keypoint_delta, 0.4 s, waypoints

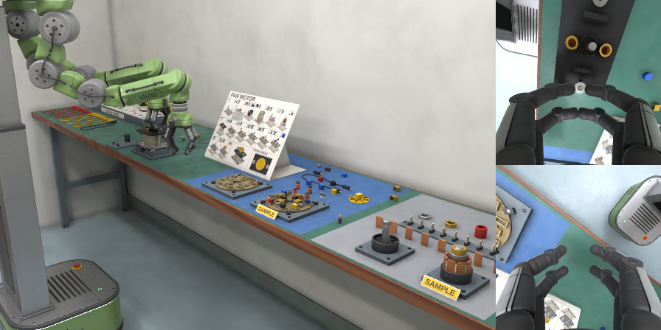R -255 533 1870, -1 100 -1, -97 0 23, 34, tips 19 -25 147, 18 25 147, -18 25 147, -18 -25 147. L -376 521 2140, -1 100 0, 65 0 76, 12, tips 18 16 132, 18 -12 131, -18 -7 128, -18 7 128. Base. Camera 641, 0 30 95, 100 2 0

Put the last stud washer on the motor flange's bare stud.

R500500500505500498497500500t500500500i500499500m500500501r500500500 L500503500493500491509500509t500496498i500507496m500501499r500499499 B500500500
